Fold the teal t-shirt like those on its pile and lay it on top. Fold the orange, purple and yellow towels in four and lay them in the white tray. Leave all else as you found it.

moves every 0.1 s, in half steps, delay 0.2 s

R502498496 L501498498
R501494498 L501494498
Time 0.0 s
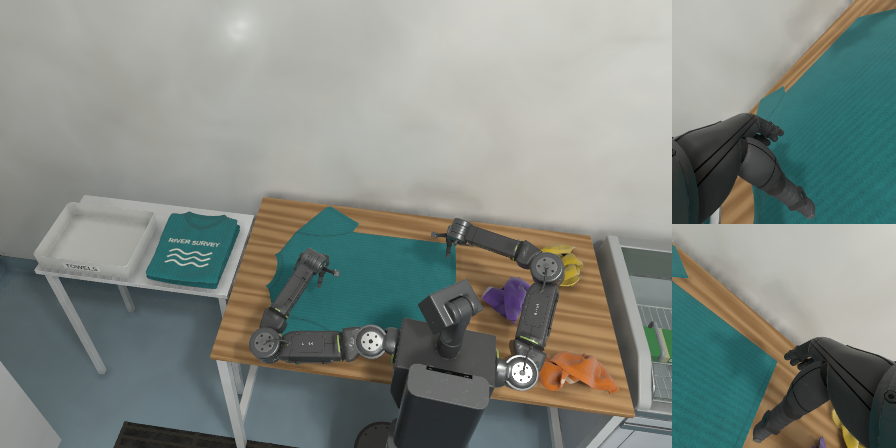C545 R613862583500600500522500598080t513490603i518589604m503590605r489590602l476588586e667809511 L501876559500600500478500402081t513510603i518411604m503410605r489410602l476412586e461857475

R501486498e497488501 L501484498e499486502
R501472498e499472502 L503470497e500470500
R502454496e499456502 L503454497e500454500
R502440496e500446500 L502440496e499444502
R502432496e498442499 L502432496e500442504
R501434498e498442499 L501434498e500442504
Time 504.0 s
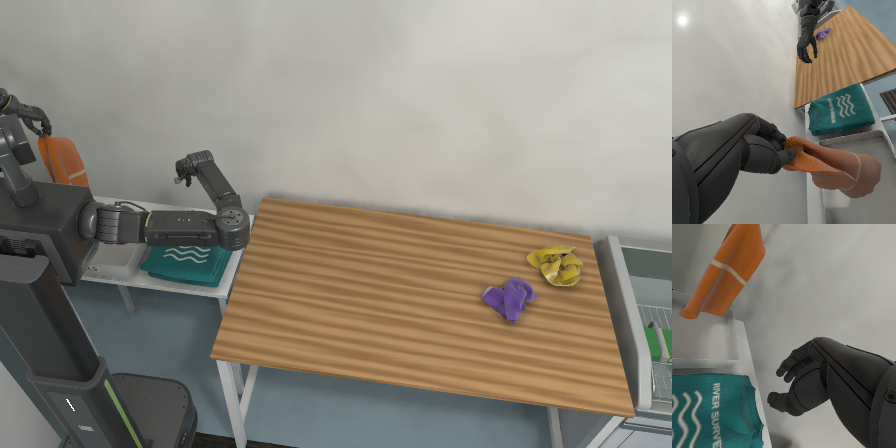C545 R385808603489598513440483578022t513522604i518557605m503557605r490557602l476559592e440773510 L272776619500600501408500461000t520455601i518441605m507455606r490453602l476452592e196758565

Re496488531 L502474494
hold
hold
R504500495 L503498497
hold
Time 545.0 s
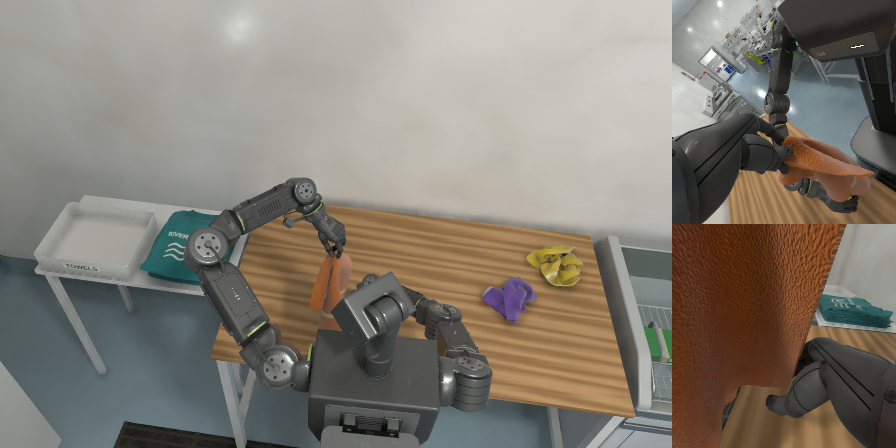C545 R510879505478581446407500538025t513519604i517557606m503557605r490557603l477555592e580816469 L505782503500600500410500543000t520450600i516439605m504467602r489455602l476453592e427742465

Rt499505500i500494500m500495500r500494500l500495500
Rt500505500i500494500m500495500r500494500l500495500
Rt500505500i500494500m500495500r500494500l500495500
Rt500505500i500493500m500495500r500494499l500495500
Rt500505500i500493499m500495500r500494499l500494500
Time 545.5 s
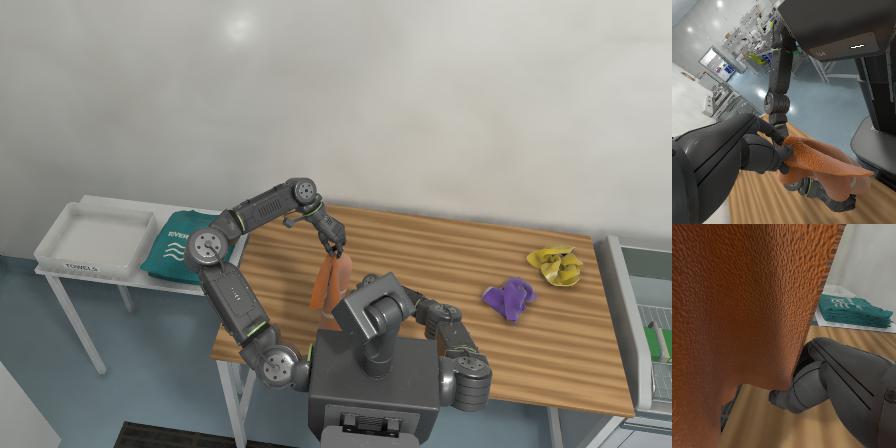C545 R510879505478581446407500538011t512525605i517548606m503549605r490548603l477548592e580816469 L505782503500600500410500543000t520450600i516439605m504467602r489455602l476453592e427742465

Rt500505500i500493498m500495500r500494500
Rt500506500m500495500r500495500
Rm500494499
Rt501511497i499494498m501497499
Rt502524490i498486494m501493496
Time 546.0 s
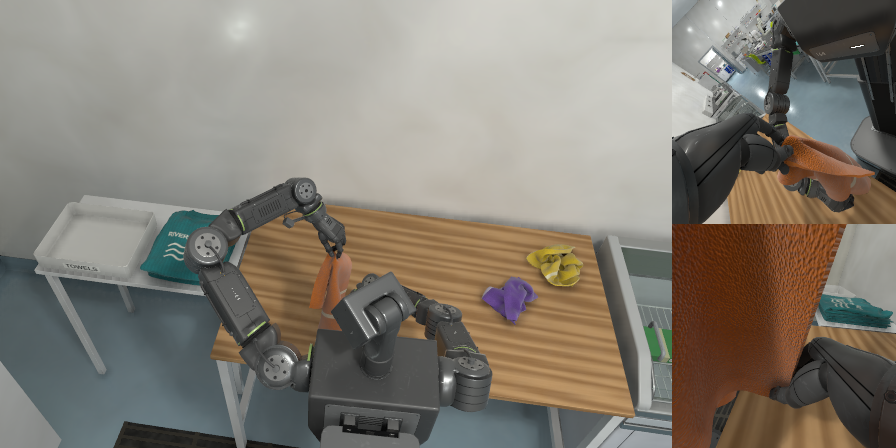C545 R510879505478581446407500538002t513528606i518543606m503543606r489540602l476541592e580816469 L505782503500600500410500543000t520450600i516439605m504467602r489455602l476453592e427742465

Rt504534483i497480490m502490494
Rt505537480i497479489
Rt504536481
hold
hold
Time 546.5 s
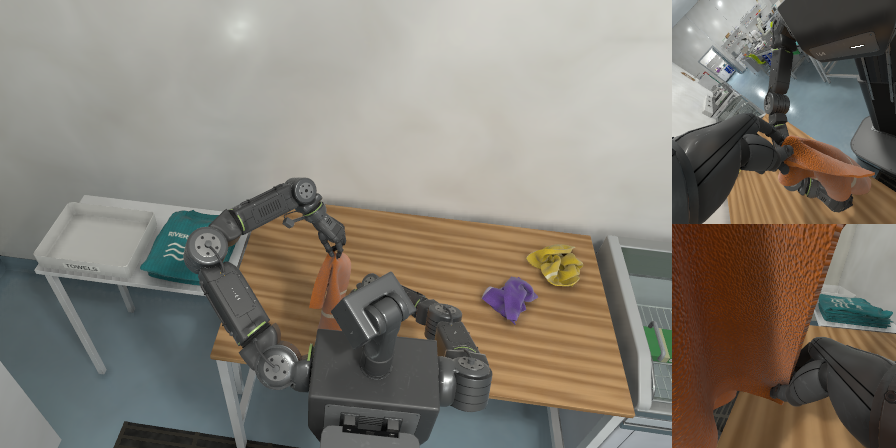C545 R510879505478581446407500538000t513530605i518543606m502540605r489538602l476540592e580816469 L505782503500600500410500543000t520450600i516439605m504467602r489455602l476453592e427742465

hold
hold
hold
hold
hold
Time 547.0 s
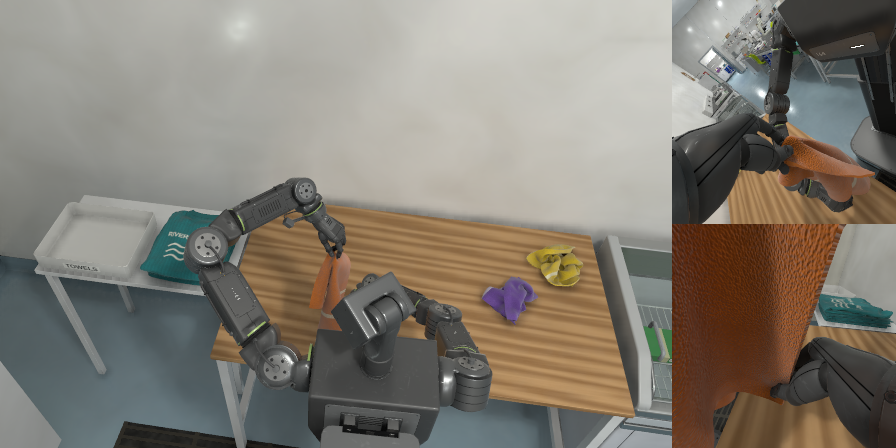C545 R510879505478581446407500538000t513531605i518543606m502541605r489538602l476540592e580816469 L505782503500600500410500543000t520450600i516439605m504467602r489455602l476453592e427742465

R513498495503504497500 L489496495500494500500
R529492488507506494500 L483492493501486498500
R544486482509510493500 L478490491501478498500
R550482480511510494500e612476490 L476490490501476498500
R555480477512512492500 L472492490500476500500
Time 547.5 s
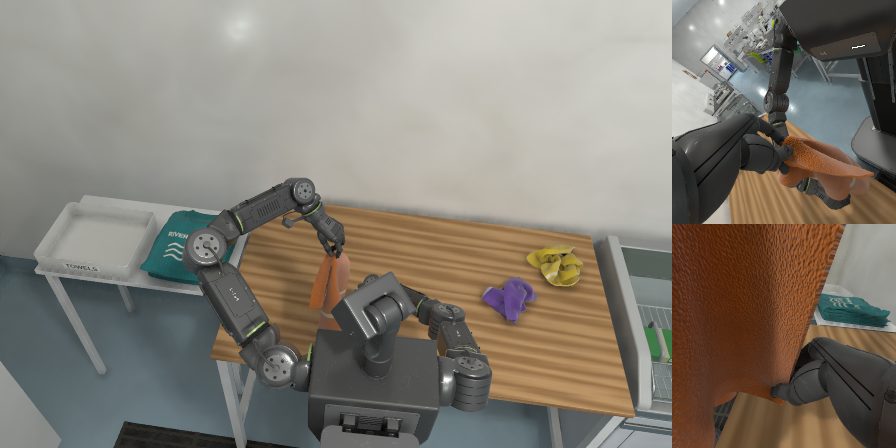C545 R512878505478582447408501539000t513531605i518543606m502541605r489538602l476540592e584816469 L504782503500600500409501541000t520450600i516439605m504467602r489455602l476453592e426742464

R557476478512510492500 L468494493500476500500
R559474477510510491500 L466496494500476500500e489500489
R559472477509510493500 L464498494501474498500e488504488
R562470476509512493500 L461502495501474498500
R565466475510512491500 L459506494501474498500
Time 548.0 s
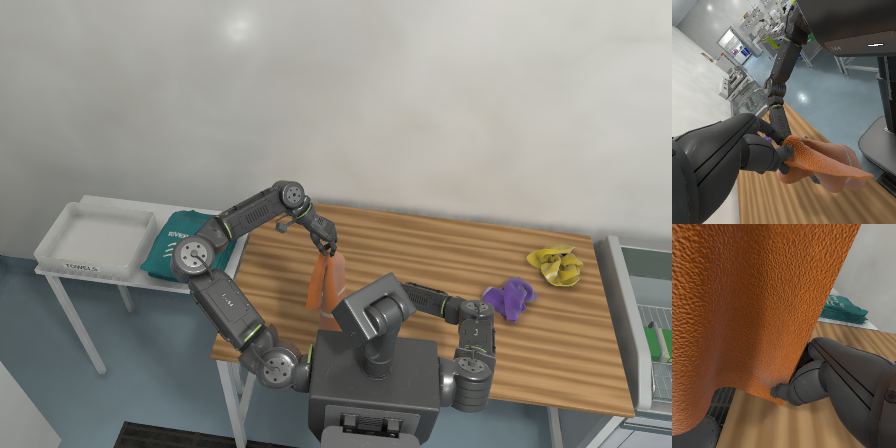C545 R522875502479587456411502546000t513531605i518543606m502541605r489538602l476540592e603809467 L500780502501600500404501526000t520450600i516438605m504467602r489455602l476453592e420743458

R567462474510512491500 L457510495500476500500
R569458475510510491500 L457512495500476500500
R569454475510510491500e591448449 L454518496500476500500
R571450475510510491500e588444444 L454524496501476498500
R569444475510510491500 L452528495501476498500e482520486
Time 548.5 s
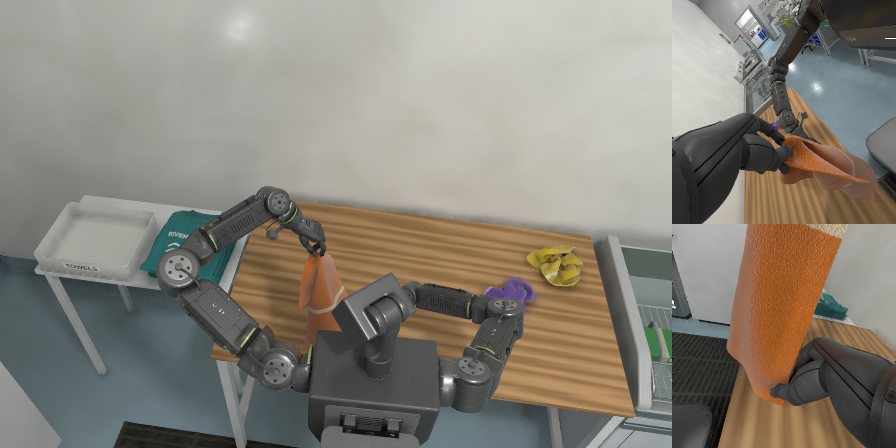C545 R537867497481592465416503554000t513531605i518543606m502541605r489538602l476540592e619800462 L492781501502600501400502507000t519450600i516438605m504467602r489455602l476453592e413747452

R567438474510510491500 L454534496501474498500
R565434475510510491500 L457538495500474500500
R563430474510512491500 L458542496500476500500
R560426475510512491500 L463546495500476500500
R556424476510512491500 L467548495500476500500
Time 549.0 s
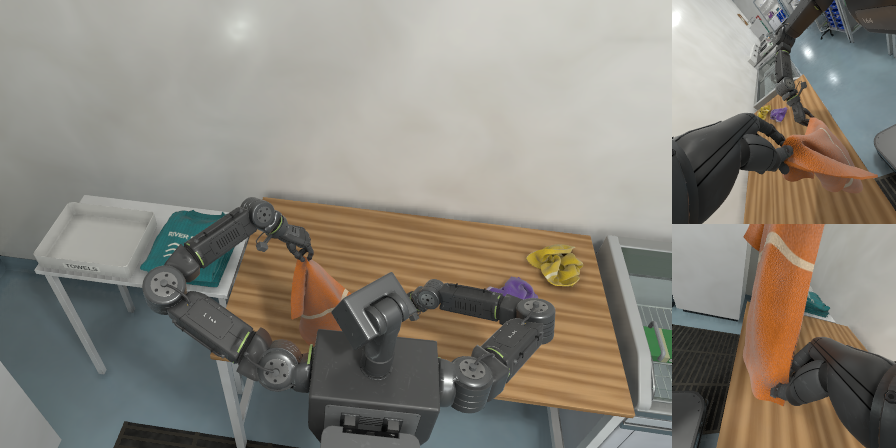C545 R553855493484595474420503560000t513531605i518543606m502541605r489538602l476540592e634789453 L484787500503600501401503489000t519450600i516438605m504467602r489455602l476453592e406755445

R551422476510510491500 L472550495501476498500
R546420478510510491500 L474552494501476498500
R542420478510510491500 L480554492501474498500
R537420479510510491500 L484554491500474500500
R533422479510510491500 L490552492500474500500e497514501
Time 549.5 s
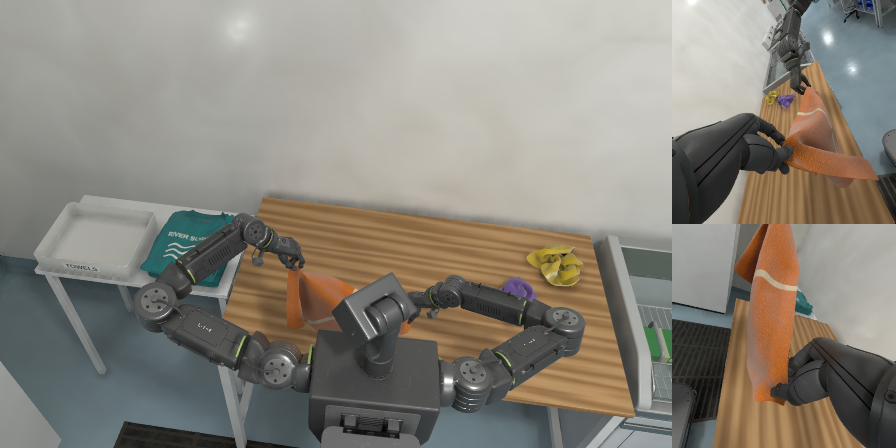C545 R565839489487598483426502567000t513531605i518543606m502541605r489538602l476540592e644780440 L478796500503600502404503472000t519450600i517438605m504467602r489455602l476453592e401763439

R527422481512510492500 L495548491501476498500e501514507
R523426481512512492500 L499546491501476498500
R518428482510512491500 L502544490501476498500
R516432483510512491500 L505542489501476498500
R513436484510510491500 L507540488501476498500
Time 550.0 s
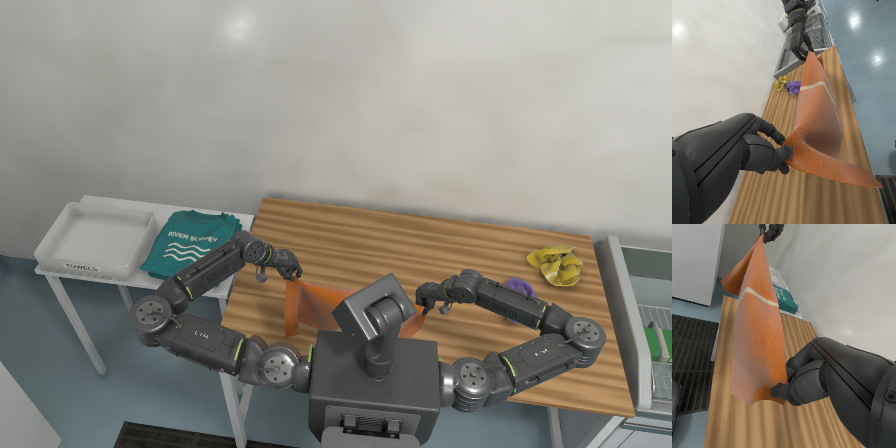C545 R573823486492599492431500573000t513531605i518543606m502541605r489538602l476540592e649775430 L477807498503600502410504456000t519450600i517438605m504467602r489455602l476453592e399770434

R511438485510510491500 L511536489501474498500
R509440484510510491500 L514532488501474498500
R507444483510512491500 L514528488500474500500
R506446485513512490500 L514526488501476498500
R504450484513512490500 L514522488501476498500
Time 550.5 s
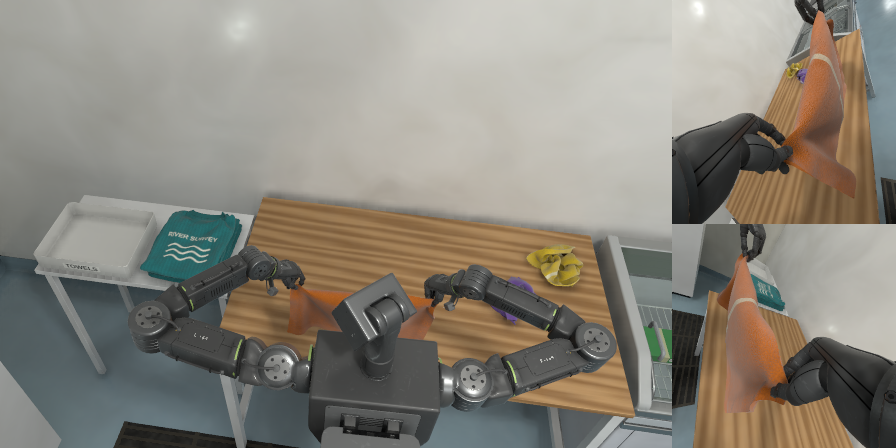C545 R577809483497600500437498578000t513531605i518543606m502541605r489538602l476540592e651771424 L480815496504600503420505441000t519450600i517438605m504467602r489455602l476453592e398772433

R504454486510510491500 L514520488501476498500
R500468489507508494500 L508514490
hold
hold
hold
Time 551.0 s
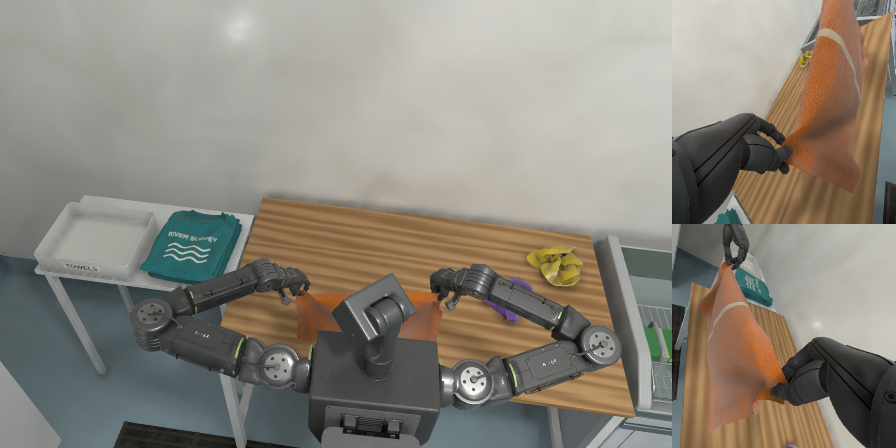C545 R579799481503600508443495582000t513531605i518543606m502541605r489538602l476540592e651768422 L483819494504600504431506428000t519450600i517438605m504466602r489455602l476453592e399772435

hold
hold
hold
R494504498 L494504500e512488533
R496514498e511520459 L494514500e513498531
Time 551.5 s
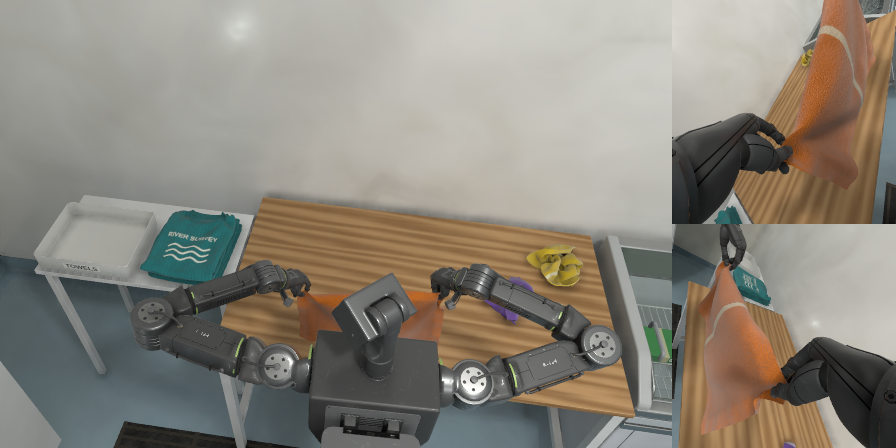C545 R579798481504600509444495583000t513531605i518543606m502541605r489538602l476540592e651768422 L484820494504600504431506427000t519450600i517438605m504466602r489455602l476453592e399772435

R494530500e511536459 L494530500e513514531
R494548500e510556461 L494548500e513528531
R494562500e510574461 L494562500e513540531
R496574498e512582462 L494574500e512544533
R496568498e512576462 L494566498e512540533
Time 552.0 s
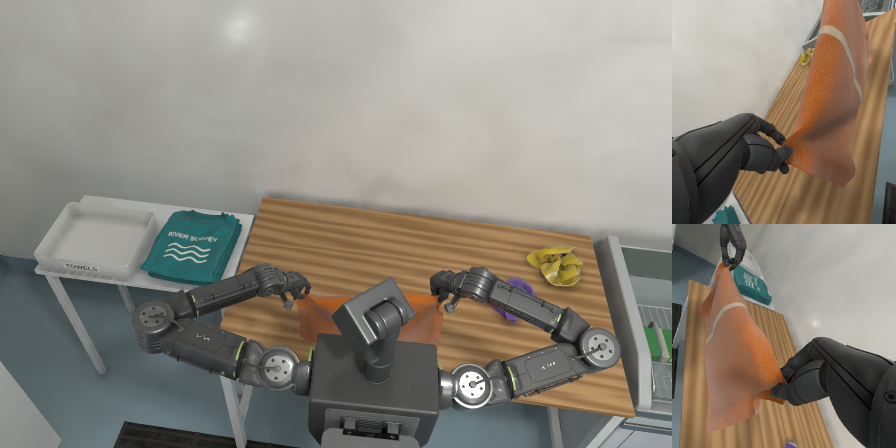C545 R579802481504600509444495583000t513531605i518543606m502541605r489538602l476540592e651771422 L484824494504600504431506427000t519450600i517438605m504466602r489455602l476453592e399776435

R496558498e510568461 L494556498e513532531
R494556498e509566463 L494554498e511534531
R494558498e509570463 L494558498e511538531
R494558498e508572464 L494558500e511540531
R494558500e510574465 L494558500e511540531
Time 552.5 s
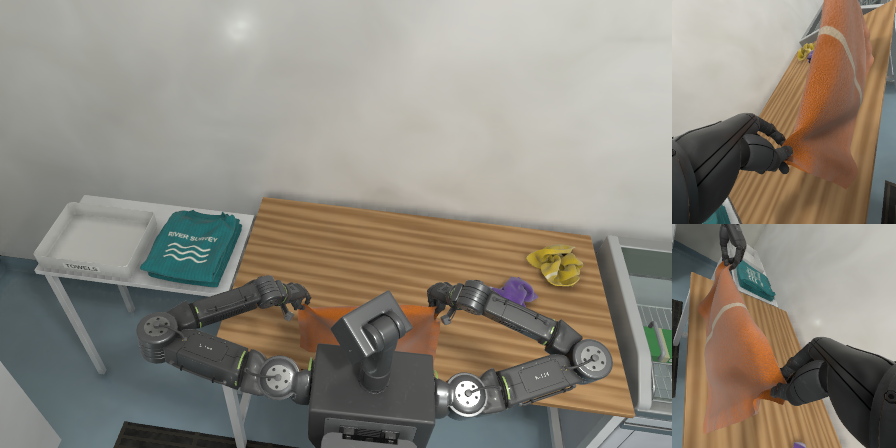C545 R580815481504600509444495583000t513531605i518543606m502541605r489538602l476540592e651783421 L484837494504600504431506427000t519450600i517438605m504466602r489455602l476453592e399788435

R494558500e510572465 L494558500e512540529
R494554498e509572467 L494554500e512540529
R494544498e508566466 L494544500e510536528
R496530498e509552467 L494530500e512520529
hold
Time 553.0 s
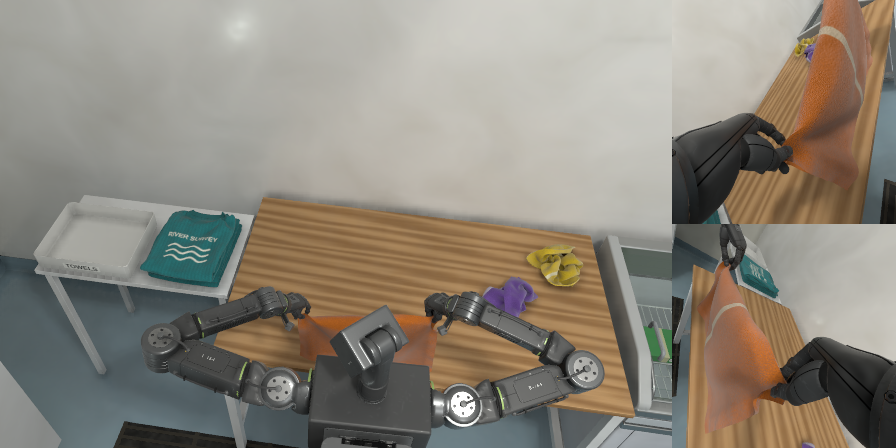C545 R579827481504600509444495583000t513531605i518543606m502541605r489538602l476540592e651795421 L484848494504600504431506427000t519450600i517438605m504466602r489455602l476453592e399800435

L494506498
hold
hold
hold
hold
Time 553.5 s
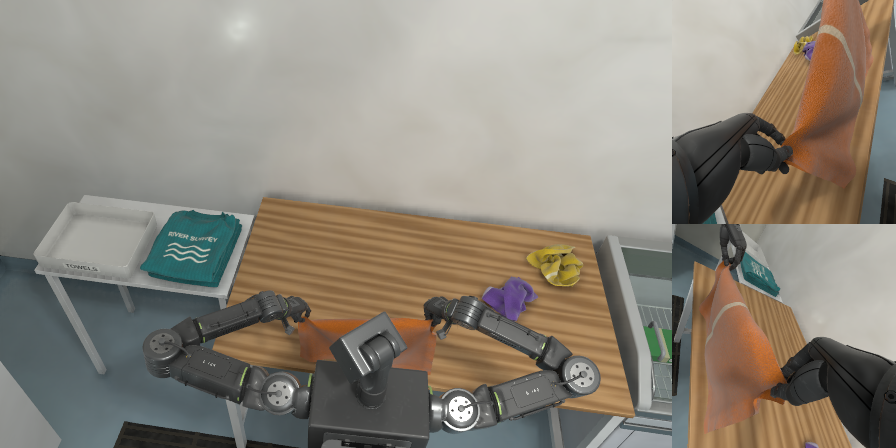C545 R579831481504600509444495583000t513531605i518543606m502541605r489538602l476540592e651800421 L484852494504600504431506427000t519450600i517438605m504466602r489455602l476453592e399805435

hold
R495502502 L495502502500498500500
R496510516498502499500 L496510514500496500500
R498520532499506497500 L497518527500492500500
R500528546497508497500 L499524539500490500500
R500532552497510497500 L499526543500488500500
R502532553497510497500 L499526543500488500500
R503530551497510497500 L499526543500488500500
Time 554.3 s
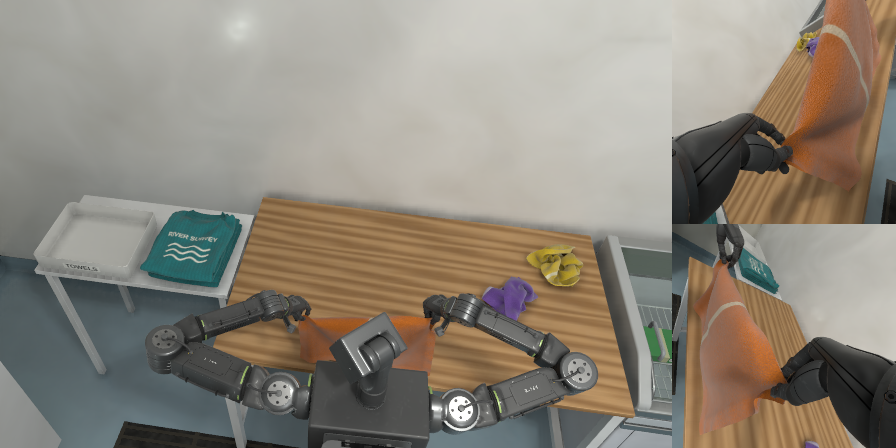C545 R580833485505600508446496584000t513531605i518543606m502541605r489538602l476540592e650800425 L484854497503600504434506425000t519450600i517438605m504466602r489455602l476453592e400803439

R503530551497508497500 L499526543500490500500
R503532551497508497500 L499526543500490500500
R502536553496510498500e497508507 L499528543501490498500e532484559
R501542550496510498500 L499530539503490497500e533488555
R503546551496510500500 L500532537506490496500
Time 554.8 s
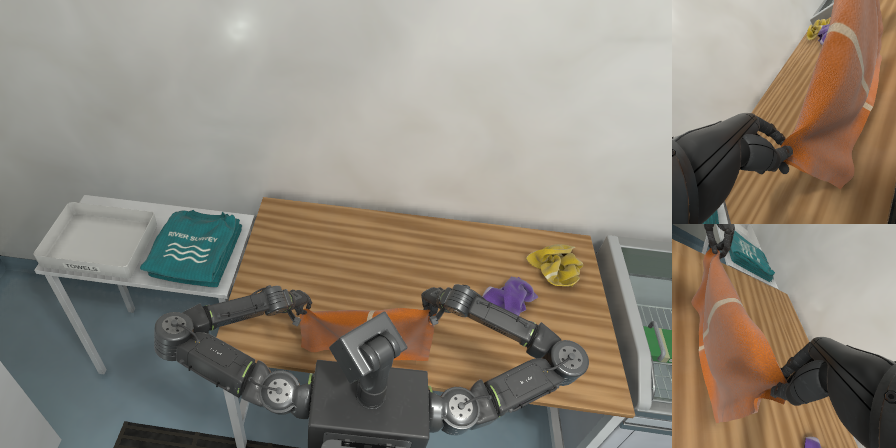C545 R581839496507600505451500587000t512531605i518543606m502540605r489538602l476540592e648801432 L485859506503600504440505420000t519450600i517438605m504466602r489455602l476453592e404802447

R502548548496510500500 L499530534506490496500
R503550549496510500500 L499532534506490496500
R503550549496510500500 L500530537505490498500
R503550549496510500500 L500532537505490498500
R504550547496510500500 L500532537506490496500
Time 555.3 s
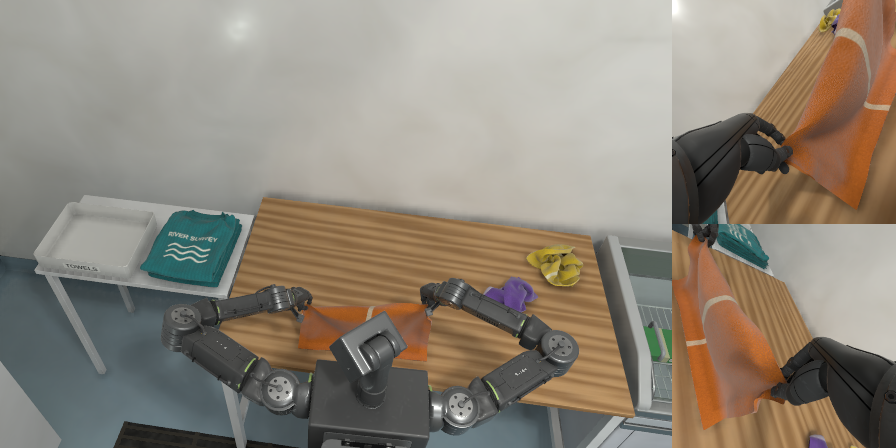C545 R582848506508600500458503591000t512531605i518543606m502540605r489538602l476540592e644802439 L486865514505600507446509416000t519450600i517438605m504466602r489455602l476453592e407802453

R504550547496510498500 L501532535506490496500
R504550547496510498500 L499530534506490496500
R502548546496510500500 L500530532508490497500
R502546542 L498530530509492495500
R503546540497508501500 L499530528511494494500
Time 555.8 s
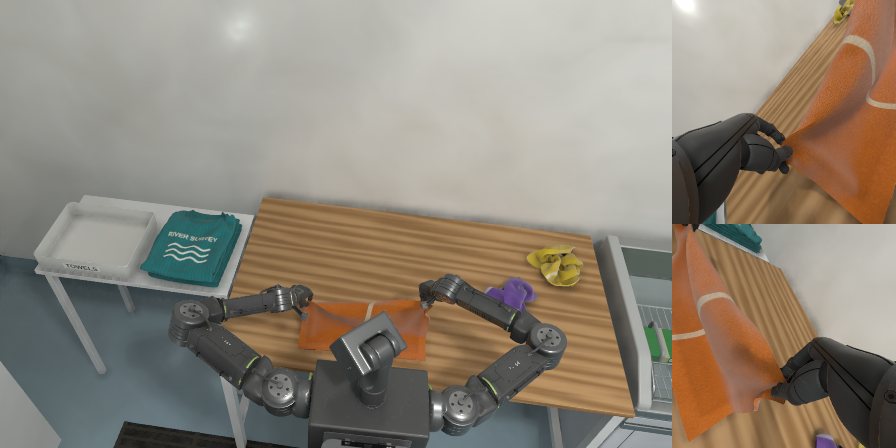C545 R584858516508600496464507593000t512531605i518543606m502540605r489538602l476540592e640805446 L487871522506599511452513413000t519450600i517438605m504466602r489455602l476453592e410805458

R504544538497506501500 L499530528511494494500
R504544538496508500500 L499530528513494495500
R503544540495506502500 L499530528513494495500
R501546539497506503500 L499528528511494494500
R504546538497506503500 L499530528511494494500
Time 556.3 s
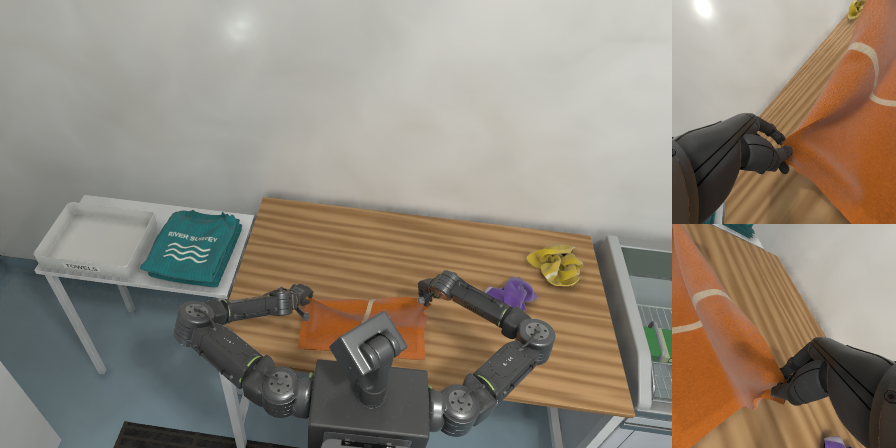C545 R585867525506599492469509595000t512531605i518543606m502540605r489538602l476540592e636809452 L487877529509598518457520412000t519450600i517438605m504466602r489455602l476453592e412811461

R504544538497508501500 L500528526511494494500
R504544538496508500500e482516516 L500530526513492495500
R504544538496506500500 L500530526513492495500e530530528
R502544538497506501500 L500530526510494496500e527528524
R500542530497506501500 L499528519508496497500e524524521
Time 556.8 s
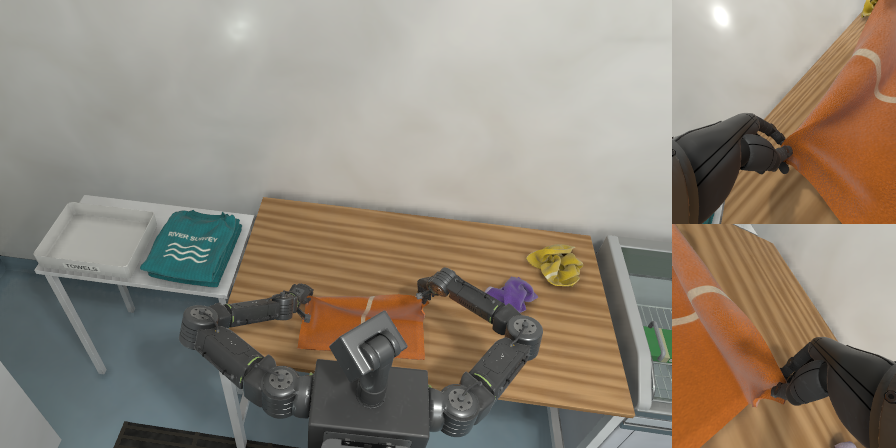C545 R586876534504599488473512596000t512532605i518543606m502540605r489538602l476540592e631813457 L488883535512596526462529412000t519450600i517438605m504466602r489455602l476453592e414818462

R499538523 L499528508e523524518
R497534518500504500500 L498528499503498499500e521518517
R496532516 L497526497
R498534514501504498500 L495526496
R498534516 L497526497501498498500
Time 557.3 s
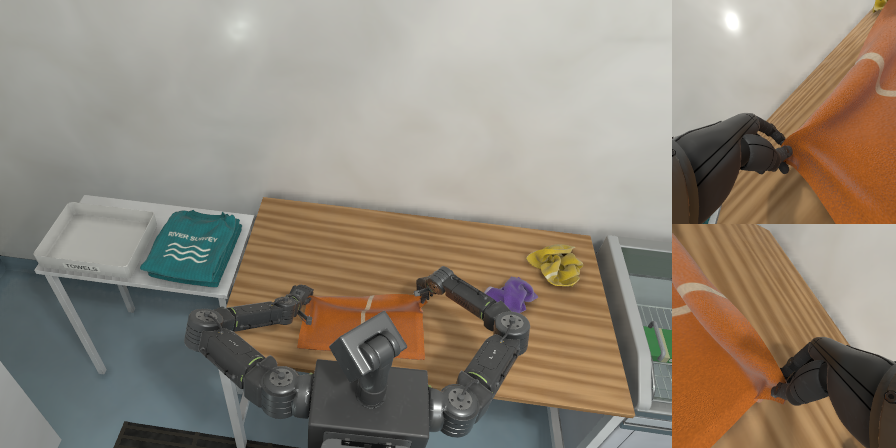C545 R587885540503599486477514596000t512532605i518543606m502540605r489538602l476540592e625817462 L488888538513594531465534413000t519450600i517438605m504466602r489455602l476453592e416823464

R498534516 L497528497
R496532514502504501500 L498528495500498500500
R495530511 L497528492497498503500
R495528507 L498528490492498503500
R496528505 L498528490488498504500
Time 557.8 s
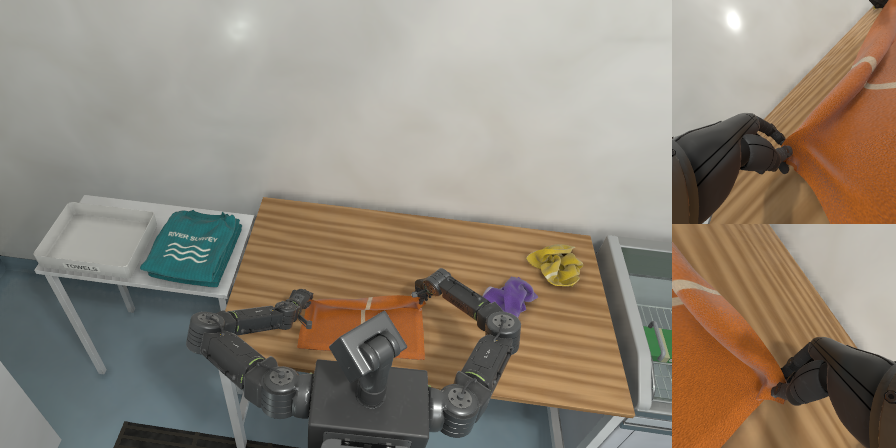C545 R587891544503599486479514597000t512532605i518543606m502540605r489538602l476540592e621821465 L488893538513594532466534412000t519450600i517438605m504466602r489455602l476453592e417826464

R495526502 L496528490487500505500
R495526502 L496530490485500505500
R495526502 L496530490485500505500
R495526502 L498530490485500505500
R495524502 L498528490487500505500
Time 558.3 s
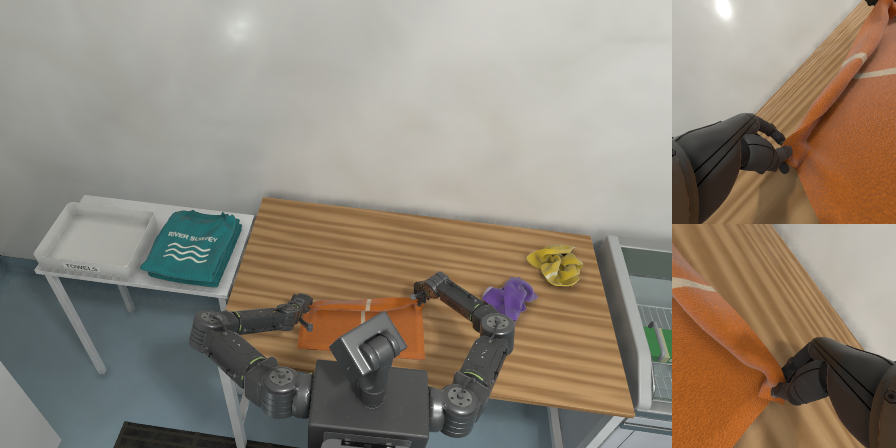C545 R587897546502599487479514597000t512532605i518543606m502540605r489538602l476540592e618824466 L488899536510596525466526410000t518450600i517438605m504466602r489455602l476453592e419826465

R496518500 L497520492
L498512495495500502500
hold
hold
hold
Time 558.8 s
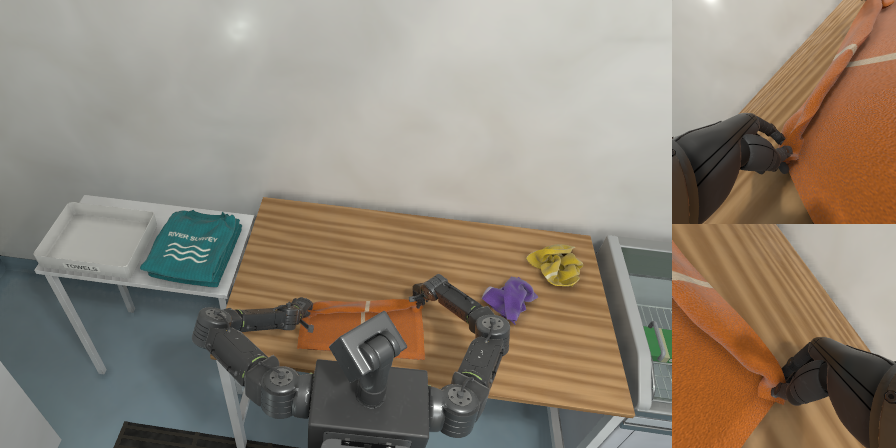C545 R586901547502599487480513597000t512532605i518543606m502540605r489538602l476540592e616827466 L487904534507598517465518408000t518450600i517438605m504466602r489455602l476453592e421826468

hold
hold
L500504500
R496498494
L501504498
R498500495 L501504498
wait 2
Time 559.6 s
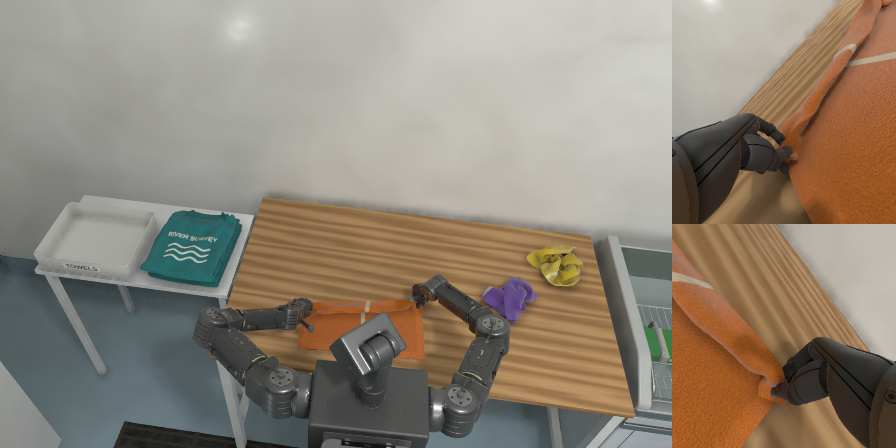C545 R586901546503599487479513597000t512532605i518543606m502540605r489538602l476540592e616827466 L488904534506598516465517408000t518450600i517438605m504466602r489455602l476453592e421826468

hold
Lt498486491i500517496m500500499r500499501l500499500
Lt496504500i500509498m500490502r500491501l499492501
Lt495524505i501499500m499473504r500484501l499485501
Lt495535505i501494500m499471504r500481500l500483500
Lt494537504m501475501
Lt495536500i500493501m502481499r500491499l501491499
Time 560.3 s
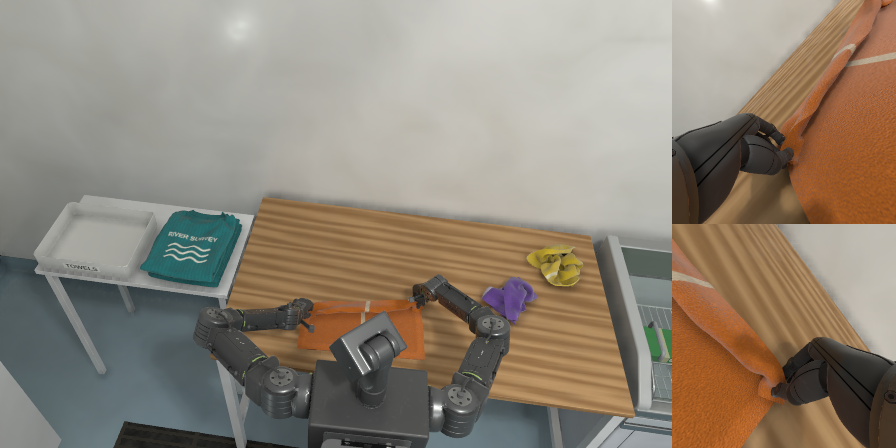C545 R586901546503599487480513597000t512532605i518543606m502540605r489538602l476540592e617827466 L488904534506598516465517408000t518458601i517439605m503452605r489444603l475443593e422826468

Lt497518499m502485498l501494499
Lt498512499m501488499
Lt500504500i499499500m500494500r500501500l501500500
Lt501485500i499507500m500505501r500503500l500502500
Lt502471496i499514498m500511500
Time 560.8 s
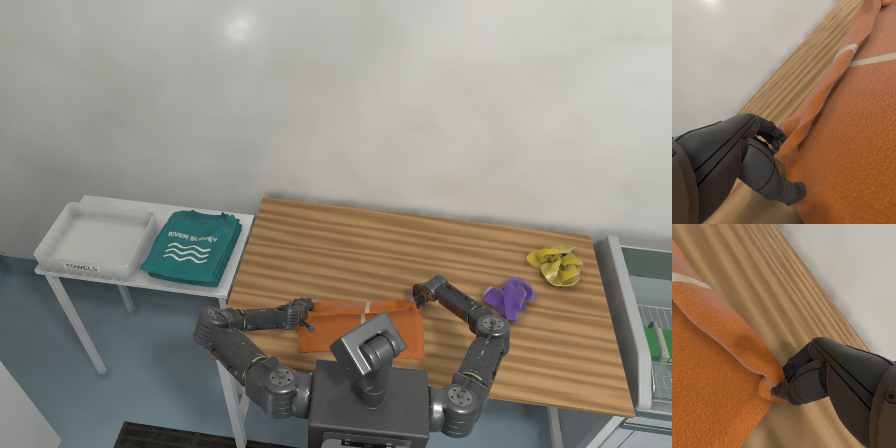C545 R586901546503599487480513597000t512532605i518543606m502540605r489538602l476540592e617827466 L488904534506598516465517408054t512494604i519428606m504427604r489432602l477430592e422826468

Lt503465492i499518497m500513499
L496500500t503474492i499516497m500512499r500504500l500505500
L494492500t499515503i500497501m500498502r500501500l500501500
L492486499t498528506i500489501m500490502r500497500l500497500
L489482500t498533505i500486501m500488502r500495500e508482512
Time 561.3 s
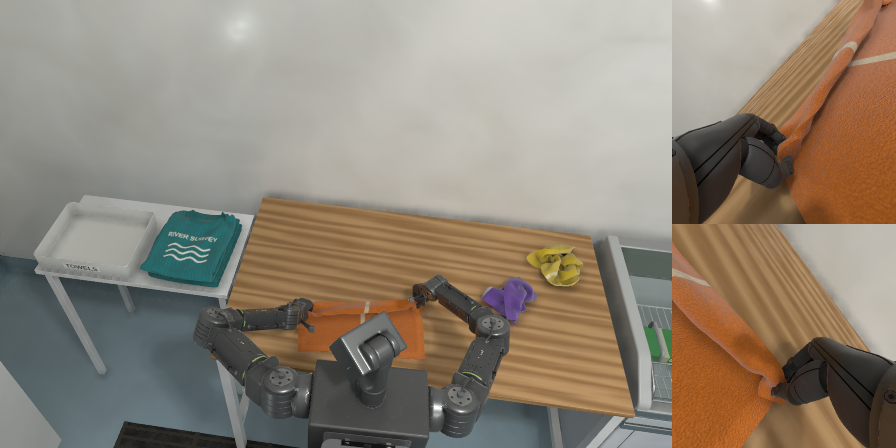C545 R586901546503599487479513597000t512532605i518543606m502540605r489538602l476540592e616827466 L488904534506599516465517408008t514463598i518443604m503442603r489436602l477435592e422826468

L491480501t499514501i499489500m500491501e509476515
L491478501t500503500i499493500m500495501e506478511
L493476506497502501500t500497500e509472515
L496470514494508504500t500497500i499499500m501500500e520460526
L501462524490514504500i499501500m501502500
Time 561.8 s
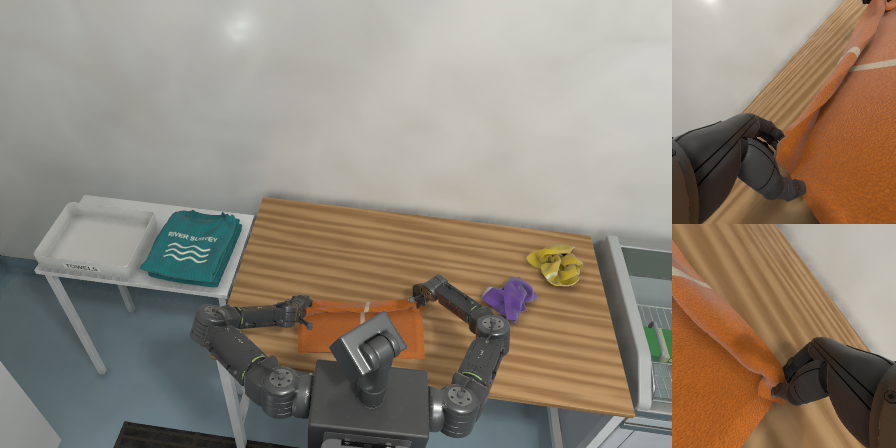C545 R586901546503599487480513597000t512532605i518543606m502540605r489538602l476540592e617827466 L486900534506598516465517408051t512491604i518428605m503428606r489432602l477430592e420823468

L505458530487518505500i499502500m501503500
L506456533486518507500i500502500m501504499e545434543
Re506504496 L506454533486518507500i500503500e547438539
L506454533486518507500m501503499e548444535
L506452533487518505500i499502500m500503500e549450533
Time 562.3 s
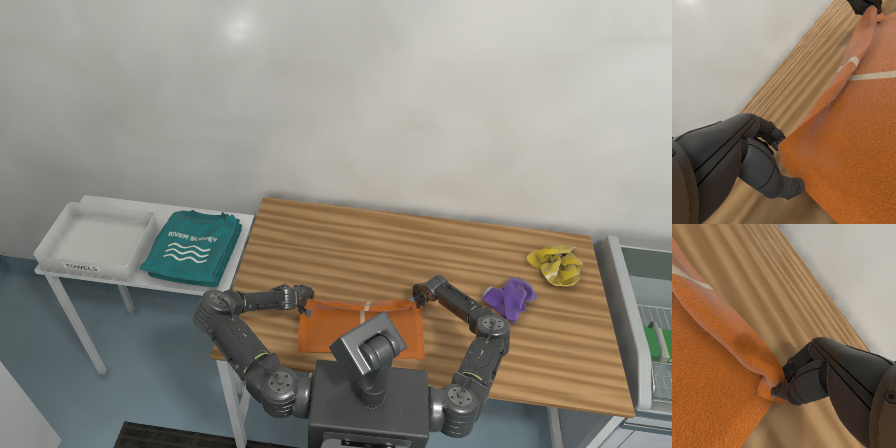C545 R586901546503599487480513597000t512532605i518543606m502540605r489538602l476540592e617827466 L487892539504600508455509411047t512489604i518430605m503430606r489432602l477430592e423813472

L504460528489516506500e544466529
L503474519i499502500m500502500e535476521
Le524488514
L497496501i499501499
hold
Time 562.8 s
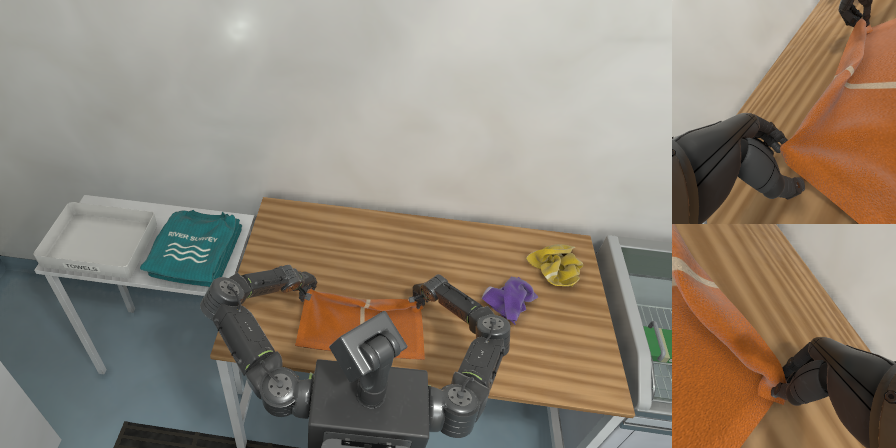C545 R586901546503599487479513597000t512532605i518543606m502540605r489538602l476540592e617827466 L488884545500600500446500416044t512489604i518432606m503433605r489432602l477430592e429804476

hold
Lm501500500
hold
L497500501
Li500499500m501499500
hold
L496500500
Li499500501
hold
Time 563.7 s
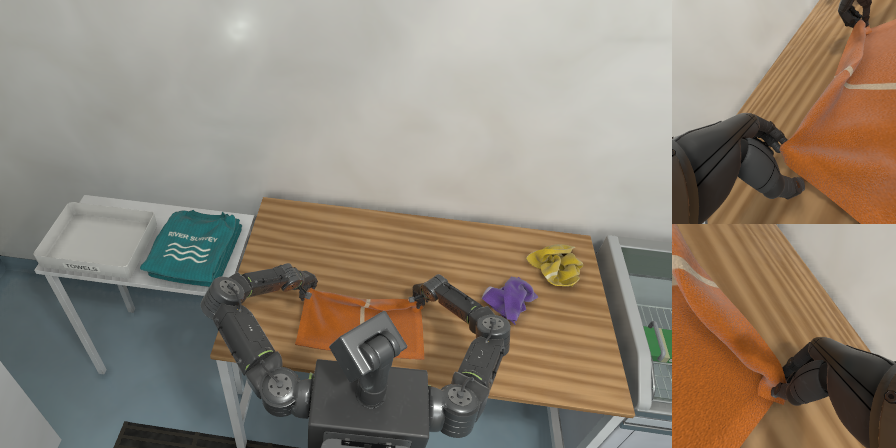C545 R586901546503599487480513597000t512532605i518543606m502540605r489538602l476540592e617826466 L488884545500600500446500416044t512489604i518432605m504433605r489432602l477430592e429804476

Lm500500501
hold
hold
hold
hold
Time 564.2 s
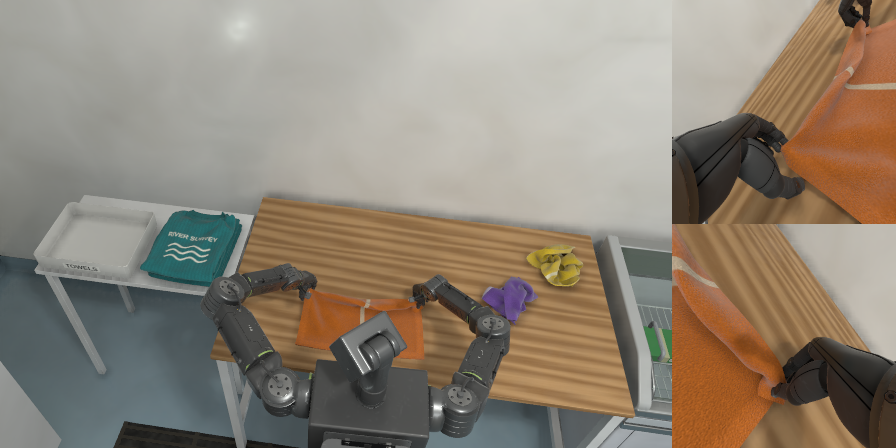C545 R586901546503599487480513597000t512532605i518543606m502540605r489538602l476540592e617826466 L488884545500600500446500416045t512489604i518432606m503432606r489432602l477430592e429804476

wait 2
Li499501499m501500499
L498508499502500496500
L496520498506496496500e505522504
L496532498509494493500e499540502
L494540498512492492500
L493540495512492492500
L494536489511492494500m500499501
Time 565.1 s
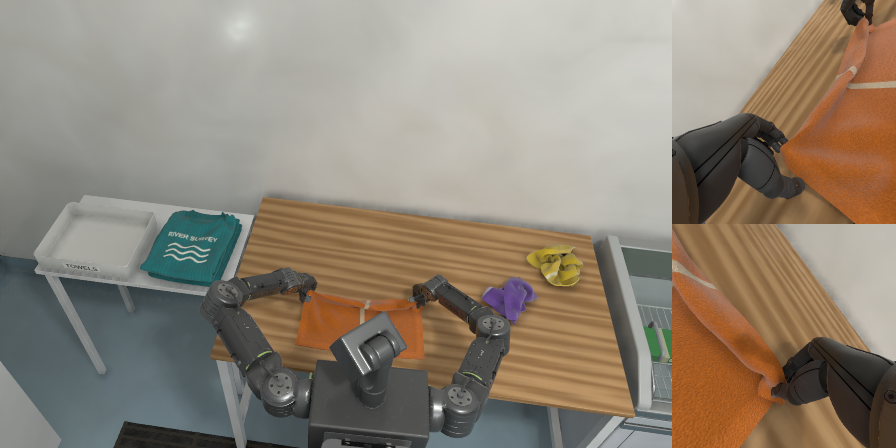C545 R586901546503599487480513597000t512532605i518543606m502540605r489538602l476540592e617827466 L488887545502600503448504415044t512489604i518433605m504433605r489432602l477430592e428807476

L494530482509494495500
L495526476506494496500i499500500
L494526474506494496500
L494526474
L493526475506496496500m501499500
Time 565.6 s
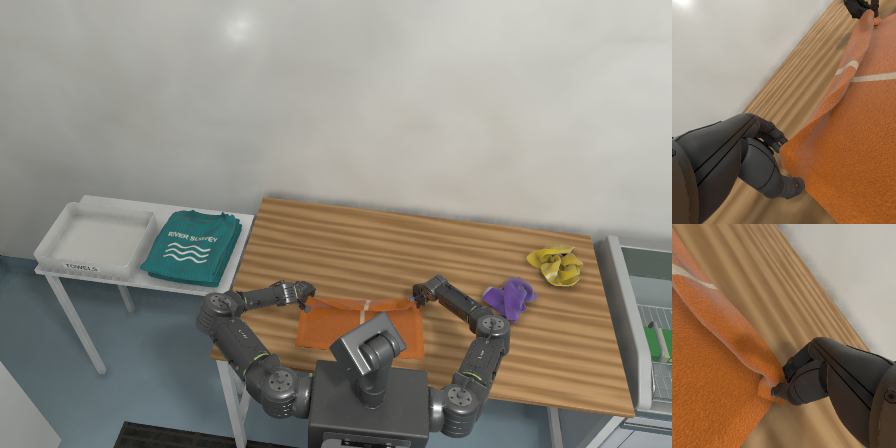C545 R586901546503599487480513597000t512532605i518543606m502540605r489538602l476540592e617827466 L488893542505599510452511413044t512489604i517432605m503432605r489432602l477430592e424816472

L494526474506496496500
L494526474506494496500
L494526474505494498500
L494522478505496498500m501500500
hold
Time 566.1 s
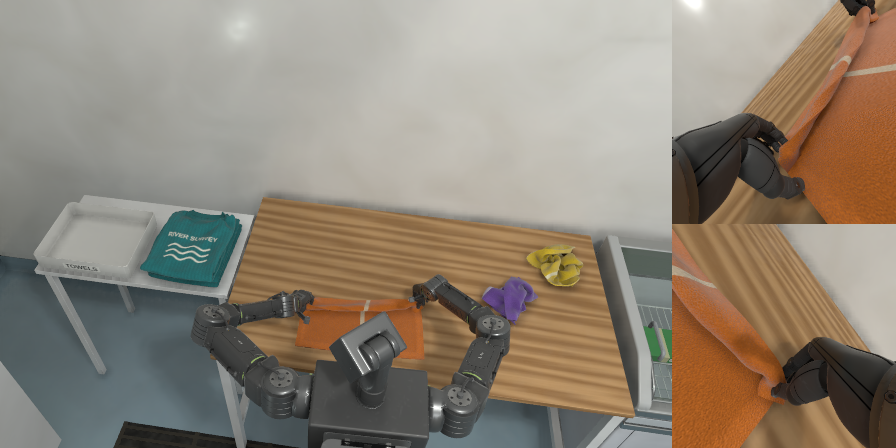C545 R586901546503599487479513597000t512532605i518543606m502540605r489538602l476540592e617827466 L487898537507599514456515412045t512489604i517432605m503432605r489432602l477430592e420823468

hold
hold
Li500501501
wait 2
Li500506499m500493500r500492500l502500501
Li500510500m500486501r500487500l502491498
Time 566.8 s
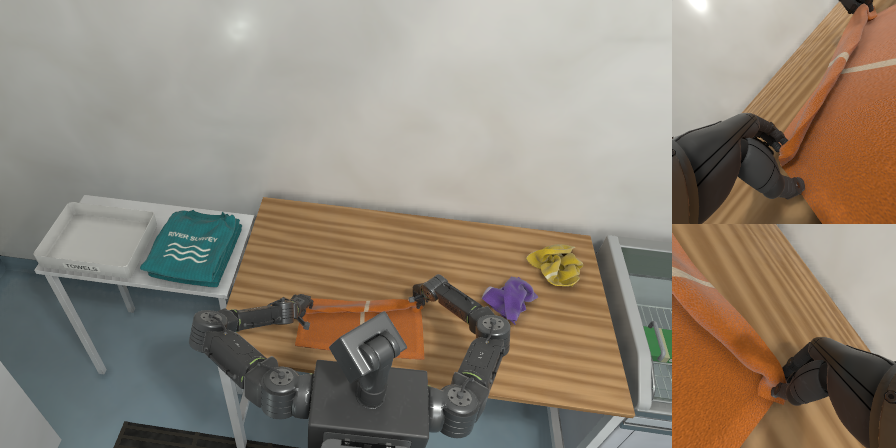C545 R586901546503599487480513597000t512532605i518543606m502540605r489538602l476540592e617827466 L487900535508598516457517411045t512489604i518432606m504432605r489432602l477430592e419826465

Lr500487499l500488496
Li500509500m500486500r500487498l499489496
Li500506499m500486498r499487497l497489495
Lm500486497r499488497l497490495
Lm500486497r499491498l497490494
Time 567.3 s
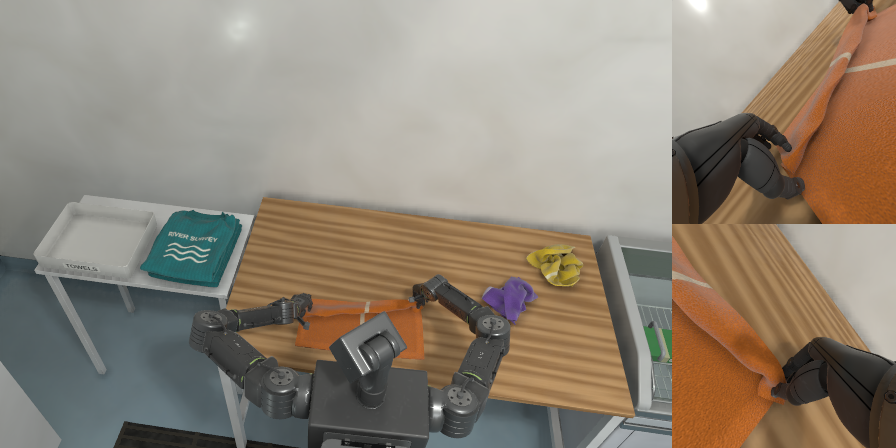C545 R586901546503599487480513597000t512532605i518543606m502540605r489538602l476540592e617827466 L487900535508598516457517411047t512489604i518443606m504416606r489416601l477419589e419826465

Lm500489497r500494499l498491495
Lm500492498r500495499
Lm500494498r500495499
Lm500495499r500495499
Lr500496499
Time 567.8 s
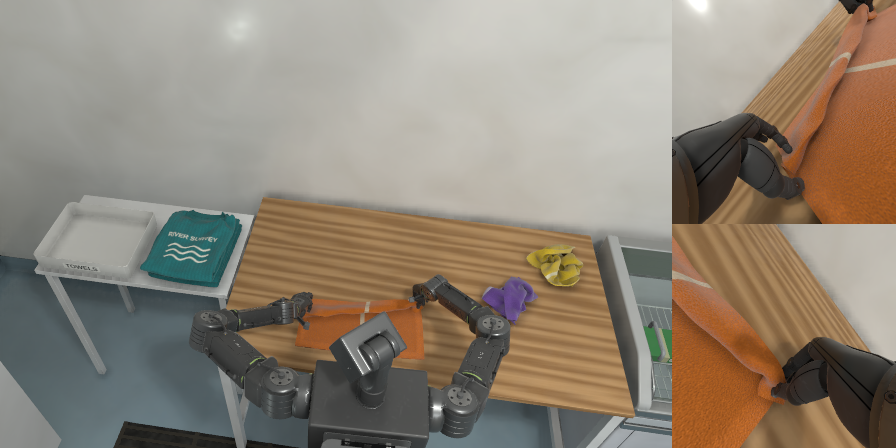C545 R586901546503599487480513597000t512532605i518543606m502540605r489538602l476540592e617827466 L487900535508598516457517411055t512489604i518446605m503398602r488403598l474406582e419826465

Lr500496499
hold
L498496499t500498500i500489500m500522504r501518505l503509506
L498484499m500528504r501525505l503514508
L498474499m500525503
L498466499m500512500r500513501l501509504
L502470505497498501500m500510500r500512500l500509503e517474522
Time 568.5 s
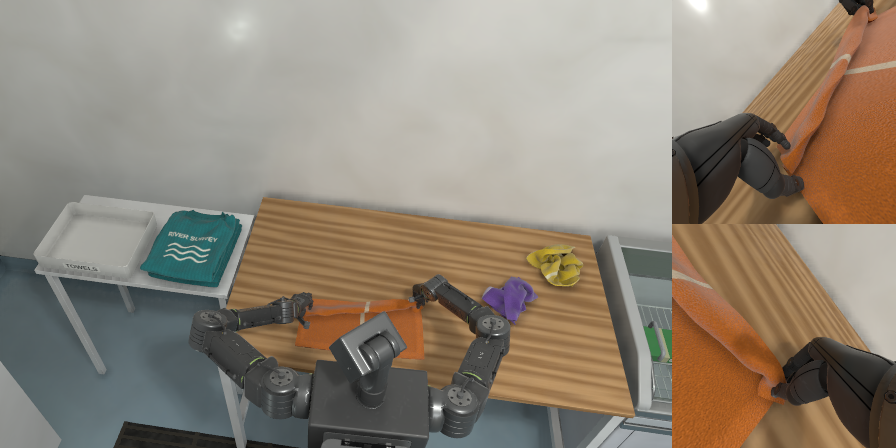C545 R586901546503599487480513597000t512532605i518543606m502540605r489538602l476540592e617827466 L487899535508598515457517411049t512488604i518437605m503416605r489416602l476416588e419826465

L509480521495496502500m500512500r500513500l500509502e531476535
L517488533490494502500t500499500m500505500l500509501e547478548
L522494542490492504500t501492499i499504500m500497500l500506500e558478554
L525496545487490505500t501500500i499500500m500502500l500501500e564484555
L524498542489490506500t500498500i500502500m500503500l500501500e568484554
